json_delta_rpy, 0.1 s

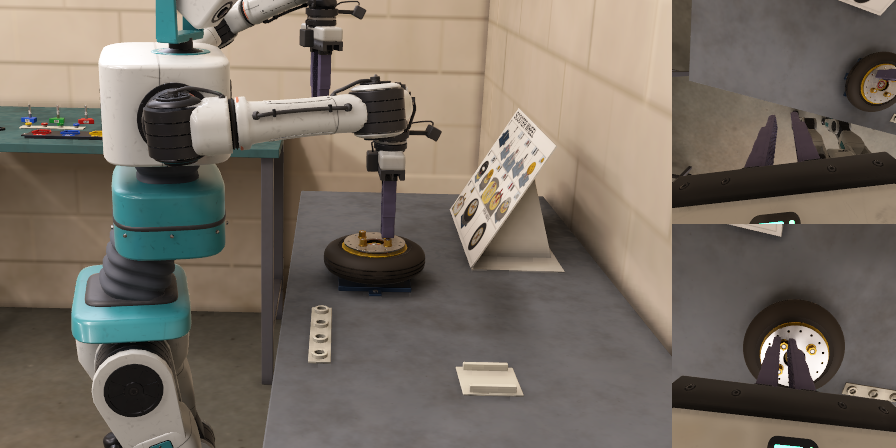R 466 40 946, 1 1 -100, -18 -98 -1, 12. L 384 335 1150, 0 0 -100, 20 -98 0, 24. Base. Camera -3 -1583 1486, 21 93 -30, 98 -21 2

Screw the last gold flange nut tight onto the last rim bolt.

{"right": {"rotation": {"roll": 0.0, "pitch": 0.0, "yaw": -12.2}, "grip": 0.00}}
